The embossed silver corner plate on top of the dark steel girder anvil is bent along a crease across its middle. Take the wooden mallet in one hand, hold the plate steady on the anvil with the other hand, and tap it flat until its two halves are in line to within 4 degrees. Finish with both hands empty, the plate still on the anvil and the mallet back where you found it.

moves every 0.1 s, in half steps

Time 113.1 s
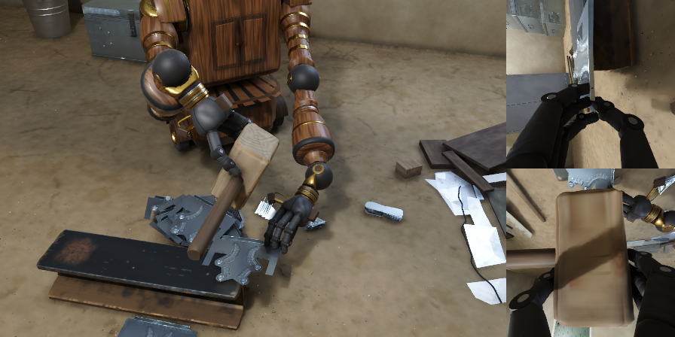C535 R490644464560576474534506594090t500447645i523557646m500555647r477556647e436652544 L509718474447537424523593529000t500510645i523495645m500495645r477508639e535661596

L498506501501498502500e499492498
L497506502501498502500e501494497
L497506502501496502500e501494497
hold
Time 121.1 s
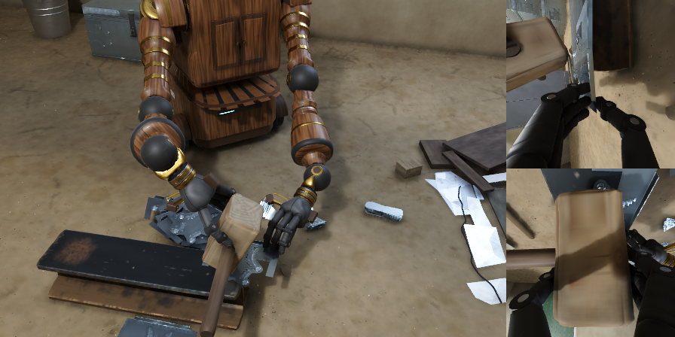C535 R482686457563576483518506598090t500447645i523557646m500555647r477556647e428661548 L508720475448536423520593530002t500514645i523493647m500494647r477493647e535661597

Lt500488495i500506497m500507497r500504498e502494496
Lt500475487i500511494m500512494r500510495
Lt500468480i500516491m500517491r500514492
Lt500471482m500517491r500511494
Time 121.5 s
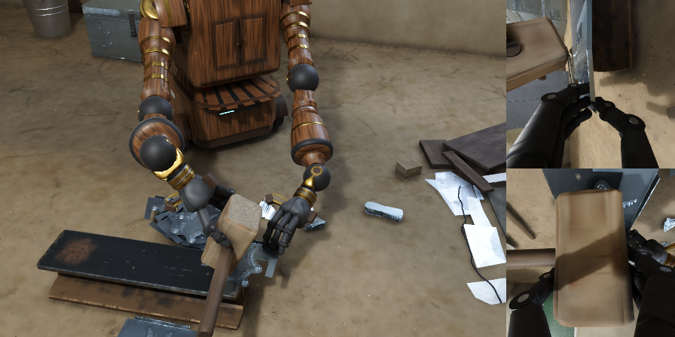C535 R481686456563576483519506598090t500447645i523557646m500555647r477556647e428661548 L508720474447536423520593530000t500511644i523494646m500495647r477497645e535661596

Lt500471482i500517492m500518491r500512494
R501492502500498500500 L503498501
R501500502
R501514502
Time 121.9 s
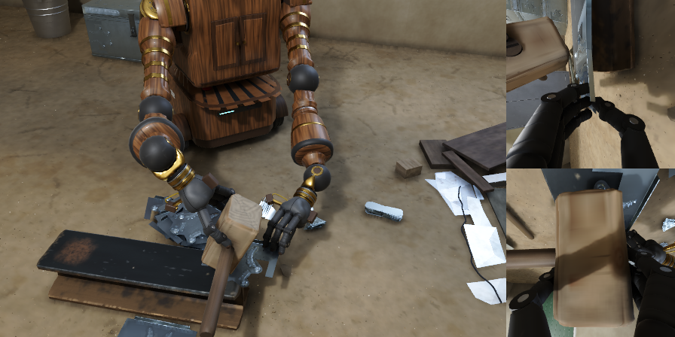C535 R482686456563576484518506598090t500447645i523557646m500555647r477556647e428661548 L508720474447535423519594530000t500511644i523494646m500495646r477497645e535661597

R498524501
R500520500
R500508500 L500498500
hold
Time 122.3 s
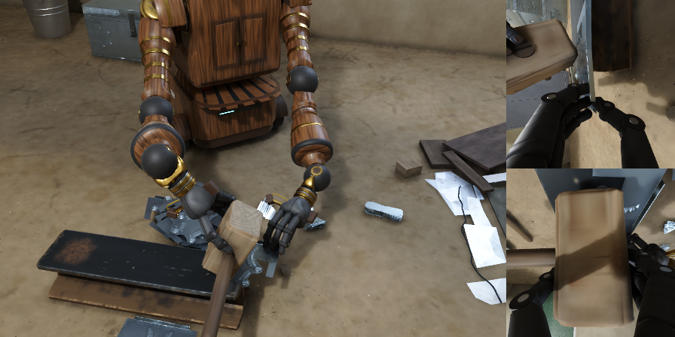C535 R482690457563576484518505598090t500447645i523557646m500555647r477556647e428662548 L508720475447535423519593530000t500511644i523494646m500495646r477497645e534663597

R498504501 L498496501499502498500
L495496503500506500500
L491496508502510499500e503494498
L487494513501512497500
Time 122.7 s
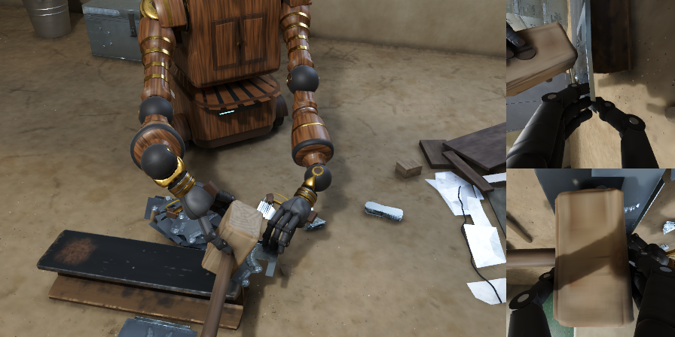C535 R482690457563576485518505598090t500447645i523558646m500555647r477556647e428662548 L507720476445535424520594529000t500511644i523494646m500495646r477497644e535663597

R500504500 L485500517502514499500
L483498515500514500500
L484496512500512500500
R502502499 L484498512502512499500
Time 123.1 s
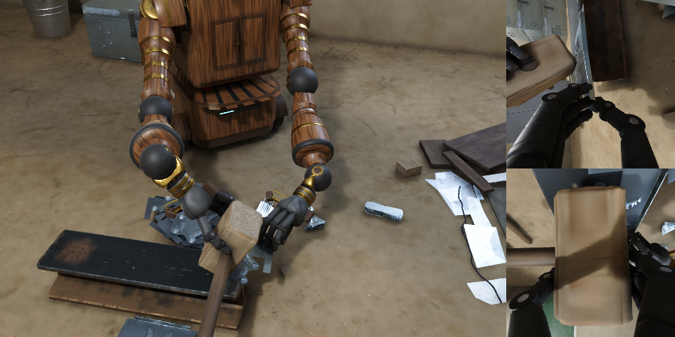C535 R481691457563576486518504598090t500447645i523558646m500555647r477556647e428661548 L504720479439535429523594527000t500512645i523493647m500496646r477498644e534664598

R503502498 L488498510i500518490m500516492r500510495
hold
hold
R501500497
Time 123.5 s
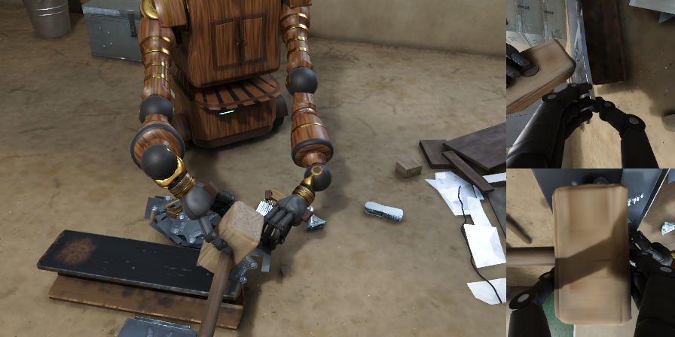C535 R482691457563577486518504598090t500447645i523558646m500555647r477556647e429661548 L503720479438535430524593526000t500511645i523493647m500496646r477497644e534664598

hold
R499502498
R499506498 Li500520489r500509496
R496506500494502501500 L497498507
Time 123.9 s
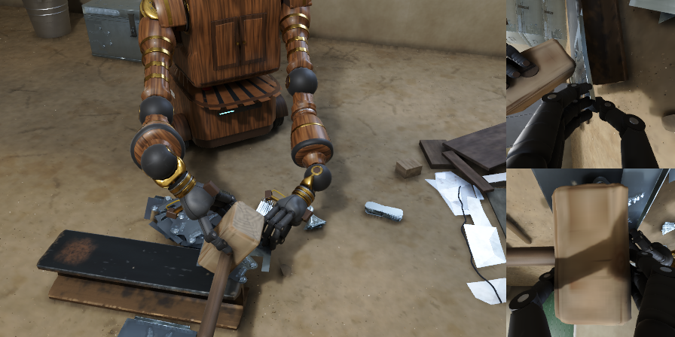C535 R482691457563576486518504598090t500447645i523558646m500555647r477556647e429662548 L503720479438536430524593526000t500511645i523493647m500496646r477497644e534665598

R492506503495500510500
R488506503495500515500 L498498504
R484506505496500517500
R483506506497500518500
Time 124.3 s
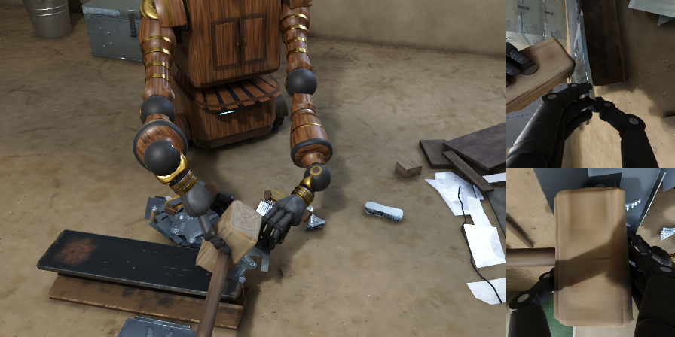C535 R480691458557581486517505598090t500447645i523558646m500555647r477556647e430662548 L502720480438536430523593527000t500512645i523493647m500496646r477497644e534666599

R483504506497500521500
R486492504496500517500
R489470502
R497436499
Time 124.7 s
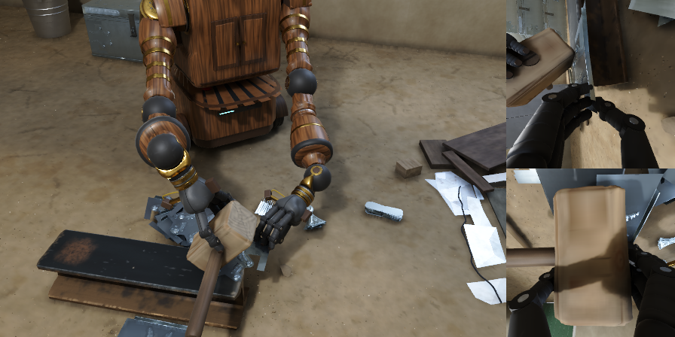C535 R477690459548586487517506598090t500447645i523558646m500555647r477556647e431661548 L502720480437535431523594527000t500511645i523494646m500496646r477497644e534665599

R502400499
R500386500
R498386501
R498412501
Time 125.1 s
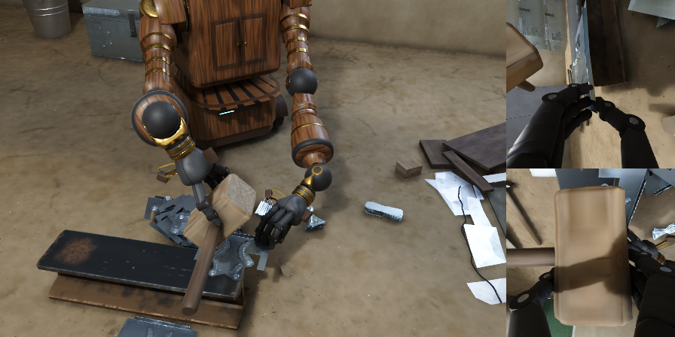C535 R477669459548586485517507598090t500447645i523558646m500555647r477556647e432653544 L503720480437535431523594527000t500511645i523494646m500496646r477497644e534665599

R500454500
hold
hold
R498490501498500501500
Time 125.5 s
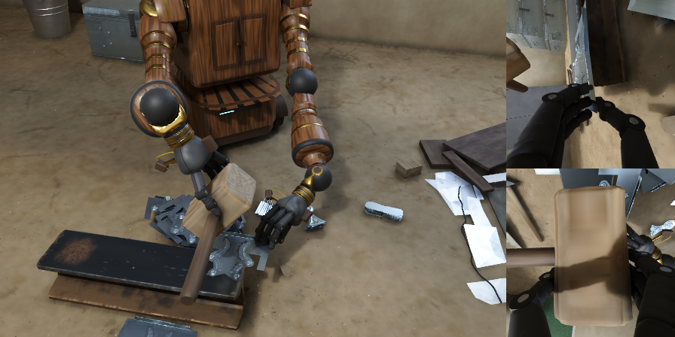C535 R477665459548586486517507598090t500447645i523558646m500555647r477556647e432650543 L503720480437535431523594527000t500511645i523494646m500496646r477497644e534665599

R498498504499500498500
R498512508496502490500
R496532512494504483500
R496550517494504475500
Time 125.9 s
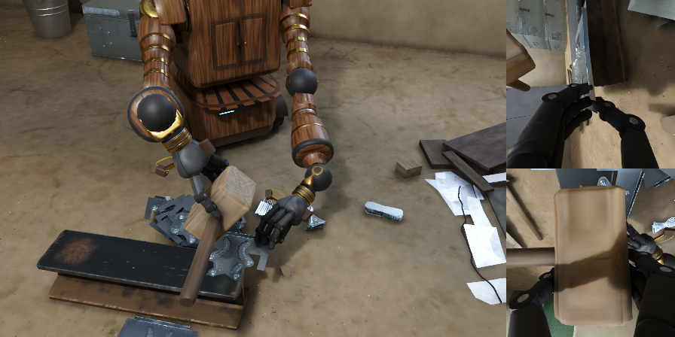C535 R477669460554583483519508598090t500447645i523558646m500555647r477556647e428657546 L503720480437535431523594527000t500511645i523494646m500496646r477497644e534665599

R496558519494504471500
R495560522493506469500
R496550519495506473500
R496538517496504479500
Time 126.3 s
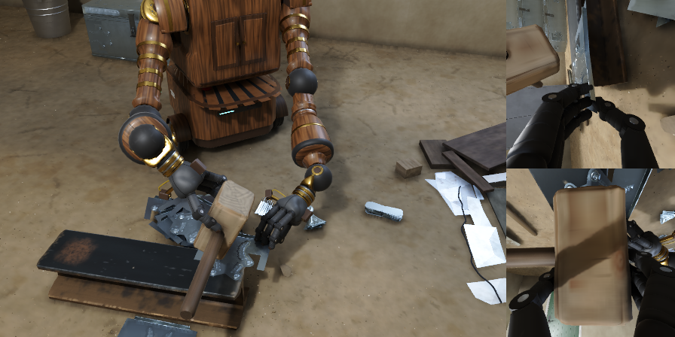C535 R477683464569569478525506597090t500447645i523558646m500555647r477556647e417672555 L503720480437535431523593527000t500511645i523494646m500496646r477497644e534665599

R496532509496502486500
R498536504
R498536501
R498526501
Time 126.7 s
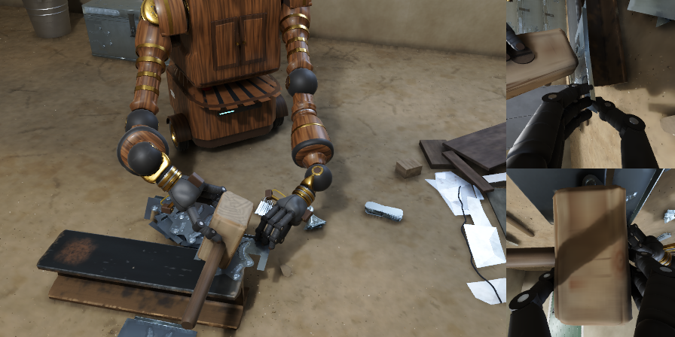C535 R477691465574564477526506596090t500447645i523558646m500555647r477556647e414677559 L503720480437536431523593527000t500512645i523495646m500496646r477497644e534665599

R498518501500500507500
R500518500503500520500
R501516502504500528500
R499514503504500533500
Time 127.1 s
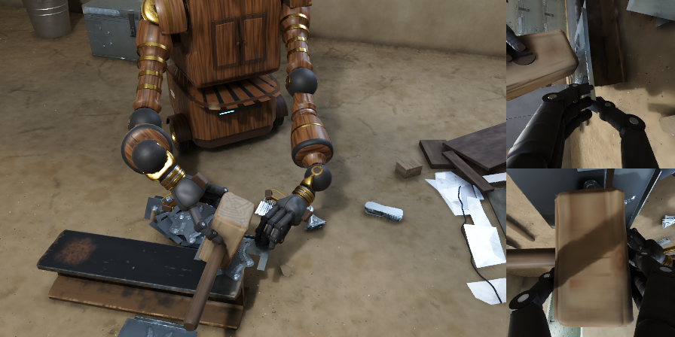C535 R477691465567571478525506597091t500447645i523558646m500555647r477556647e418675557 L503720480437536431524593527000t500512645i523495646m500496646r477497644e534665599

R498514501504500533500
R498514501504500533500 Li500517490m500515493
R497508502503500527500
R497494502501500516500
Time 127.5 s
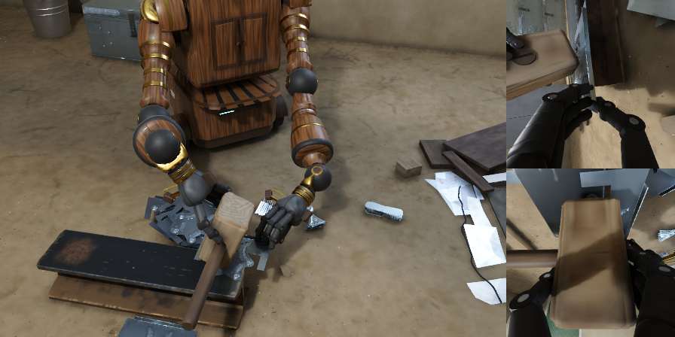C535 R477691465553583482524506597091t500447645i523555646m500555647r477555647e425671554 L503720480437536431524593527000t500512645i523495646m500496646r477497644e534665599

R498468504i500480500m500479500r500481500
R496436505496502505500
R494406506495504503500 L500500504502502499500
R490394511498506504500 L495502508502504499500
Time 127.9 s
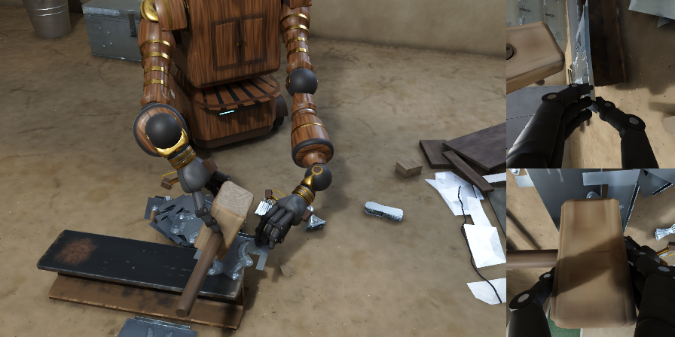C535 R476680466550585481525507596090t500447645i523555646m500555647r477555647e426668552 L503720480436535432523594527000t500512645i523495646m500496646r477497644e534665599

R487394513499506503500 L489504509499508498500
R487392513498506501500 L488500510499508498500
R485392514498508501500 L489500512502508499500
R486394516498508501500 L487502513502510499500
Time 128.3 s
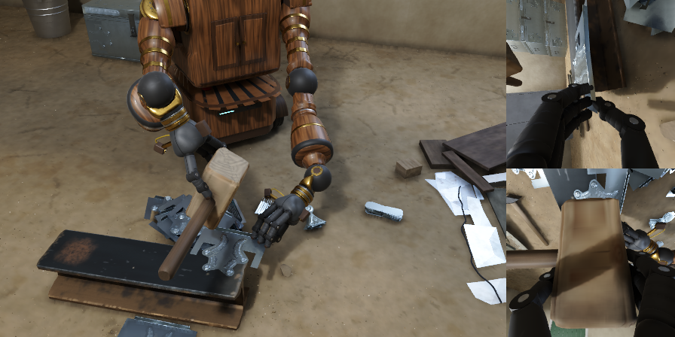C535 R473659469548585479531507595090t500447645i523555646m500555647r477555647e427660547 L500720482433535435525594526000t500512645i523495646m500496646r477497644e534664598

R487406513498506501500 L488498510499510498500
R492426510498504501500 L490500511499508498500
R494452506 L493500507
R498476504
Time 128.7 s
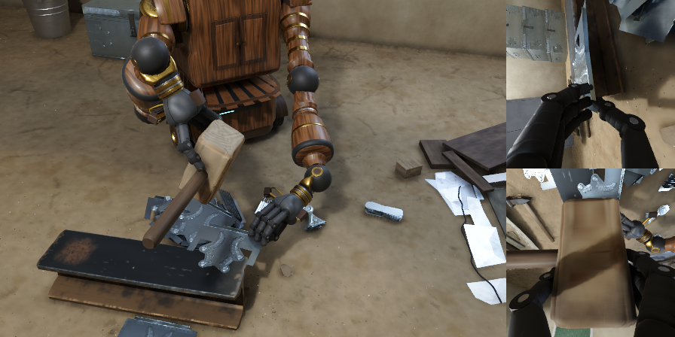C535 R471644471546586477534507594090t500447645i523555646m500555647r477555647e427653544 L498720484430535438526594524000t500512645i523495646m500496646r477497644e535663598

R498488501500500500500 L495500503
hold
R501492502
R510494508498500497500
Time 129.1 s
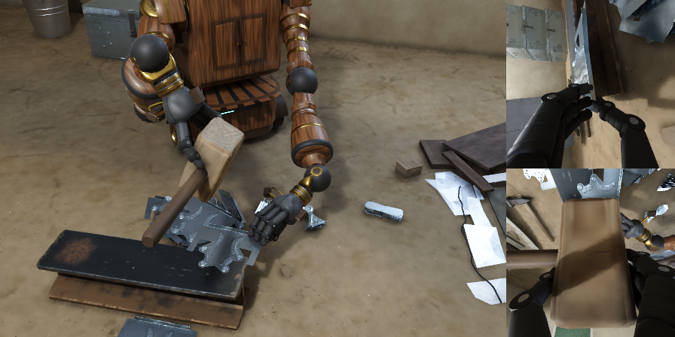C535 R471643471546586477534507594090t500447645i523555646m500555647r477555647e428652544 L498721484430535438526594524000t500512645i523494646m500496646r477497644e534664598

R525494517496500493500
R528534518496498493500
R515604509
R493680497
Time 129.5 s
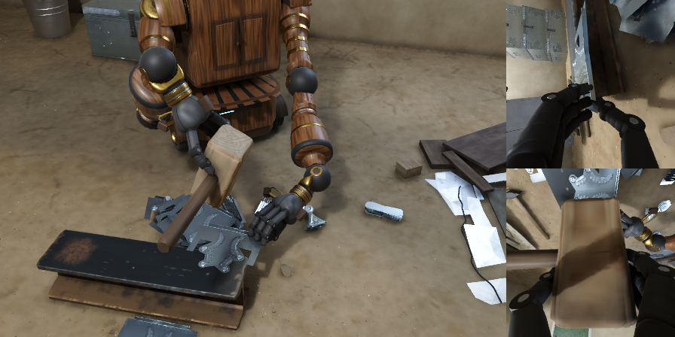C535 R476654474550583476533507594090t500447645i523555646m500555647r477555647e427662548 L498720484430535438526594524000t500512645i523494646m500496646r477497644e534664598

R473728484
R465716482
R487548499
R516362514i500479500 Li500516492m500517492r500513494
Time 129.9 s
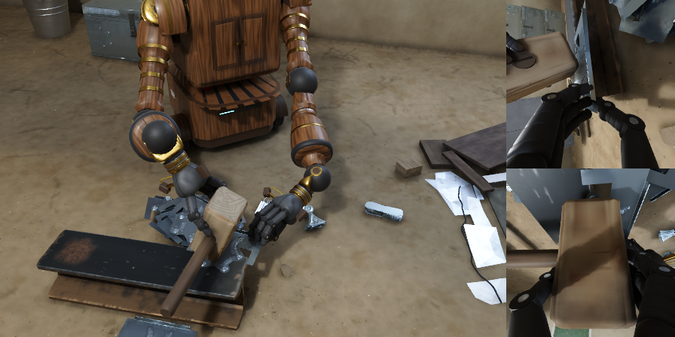C535 R472689471550583477533506594090t500447645i523555646m500555647r477555647e419677559 L498721484430535438526594524000t500511645i523495646m500495646r477496644e534664598

R526312515
R516318511
R506348506
R502380503
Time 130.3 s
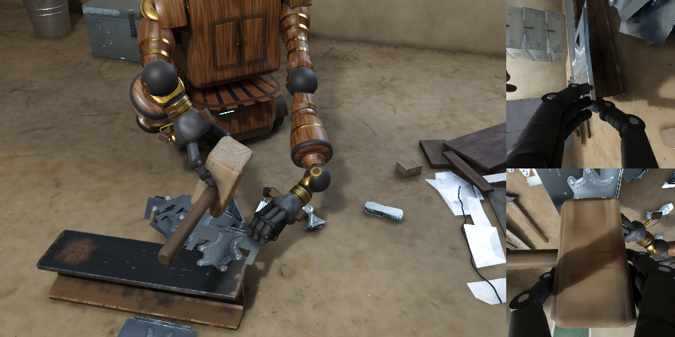C535 R476653474550583477534506594090t500447645i523555646m500555647r477555647e427662548 L498721484429535438526594523000t500511645i523495646m500496646r477496644e534664598

R498492501
R496618498
R483710487 L500502500
R468738480
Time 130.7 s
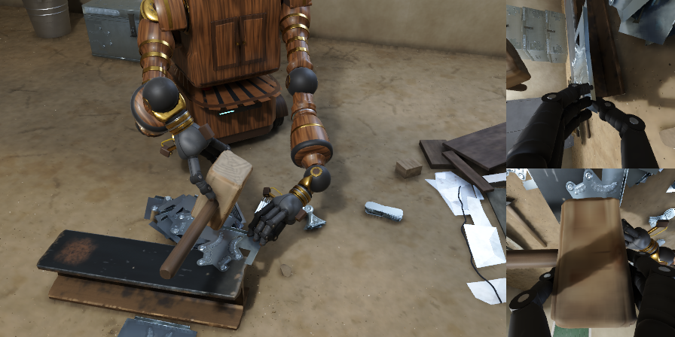C535 R475673473550584477533506594090t500447645i523555646m500555647r477555647e423671554 L498721484429535438526594524000t500511645i523495646m500495646r477496645e534665598

R476640489
R505442508
R524330516
R522302512
